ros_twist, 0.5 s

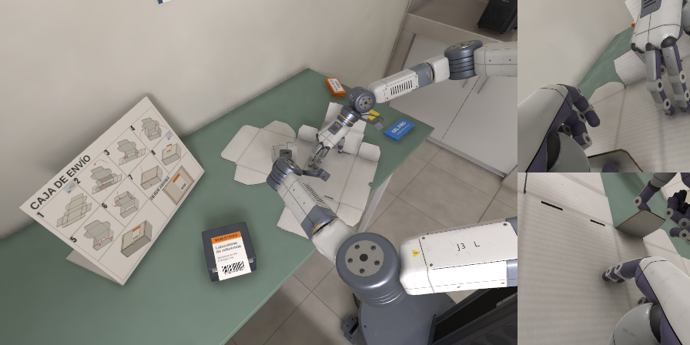R 551 -121 12, 3 1 -100, 42 91 3, 96, tips 15 -16 122, 24 106 124, 6 116 123, -10 40 66, -21 39 59. L 636 18 60, 17 -35 -92, -40 83 -39, 27, tips 17 -18 106, 16 -77 108, 6 -44 74, -10 -40 66, -21 -39 60. Base. Camera 376 632 764, 34 -57 -75, -86 -52 0

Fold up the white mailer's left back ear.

right_twist: {linear: {x: 0.000, y: 0.000, z: 0.000}, angular: {x: 0.00, y: 0.00, z: 0.00}}
right_gripper: {position: 0.095}
right_thumb: {thumb_x: 0.000, thumb_y: 0.008, thumb_z: 0.003}
right_index: {index_x: -0.001, index_y: -0.002, index_z: 0.001}
right_middle: {middle_x: 0.002, middle_y: -0.020, middle_z: 0.002}
right_ring: {ring_x: 0.000, ring_y: 0.000, ring_z: 0.000}
right_little: {little_x: 0.000, little_y: 0.000, little_z: 0.000}
left_twist: {linear: {x: 0.006, y: -0.068, z: -0.069}, angular: {x: 0.39, y: 0.19, z: -0.01}}
left_gripper: {position: 0.030}
left_thumb: {thumb_x: -0.001, thumb_y: 0.003, thumb_z: 0.001}
left_index: {index_x: 0.000, index_y: 0.000, index_z: 0.000}
left_middle: {middle_x: 0.000, middle_y: 0.000, middle_z: 0.000}
left_ring: {ring_x: 0.000, ring_y: 0.000, ring_z: 0.000}
left_little: {little_x: 0.000, little_y: 0.000, little_z: 0.000}
cmd_vel: {linear: {x: 0.000, y: 0.000}, angular: {z: 0.000}}
